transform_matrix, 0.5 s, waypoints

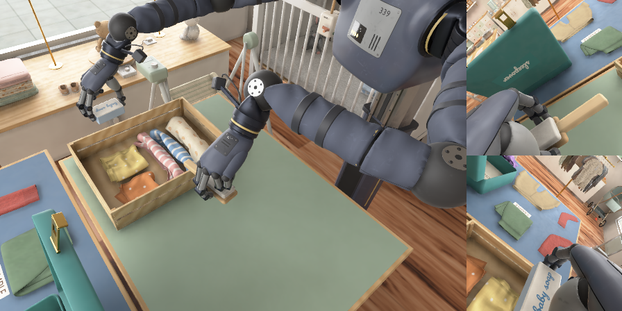R 756 -230 1033, 1 0 -100, 95 30 1, 75, tips 14 0 124, 23 90 125, 7 91 125, -10 43 55, -22 42 50. L 589 156 1067, 0 0 -100, -94 -34 0, 38, tips 16 -20 124, 23 -72 126, 6 -72 125, -10 -43 56, -22 -42 51. Base. Camera 749 553 1604, -31 -62 -72, -91 41 3
right matrix: -0.299 0.954 0.007 0.756 0.954 0.299 0.002 -0.230 0.000 0.007 -1.000 1.033; gripper: 0.075; thumb: 0.014 0.000 0.124; index: 0.023 0.090 0.125; middle: 0.007 0.091 0.125; ring: -0.010 0.043 0.055; little: -0.022 0.042 0.050
left matrix: 0.342 -0.940 0.000 0.589 -0.940 -0.342 0.003 0.156 -0.003 -0.001 -1.000 1.067; gripper: 0.038; thumb: 0.016 -0.020 0.124; index: 0.023 -0.072 0.126; middle: 0.006 -0.072 0.125; ring: -0.010 -0.043 0.056; little: -0.022 -0.042 0.051
base: 0.000 0.000 0.000

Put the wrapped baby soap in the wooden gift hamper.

right matrix: -0.299 0.954 0.007 0.756 0.954 0.299 0.001 -0.231 -0.001 0.007 -1.000 0.992; gripper: 0.060; thumb: 0.016 0.014 0.125; index: 0.023 0.083 0.125; middle: 0.007 0.084 0.125
left matrix: 0.350 -0.937 0.000 0.588 -0.937 -0.350 0.003 0.156 -0.003 -0.001 -1.000 1.026; gripper: 0.023; thumb: 0.016 -0.032 0.122; index: 0.023 -0.066 0.124; middle: 0.006 -0.066 0.123
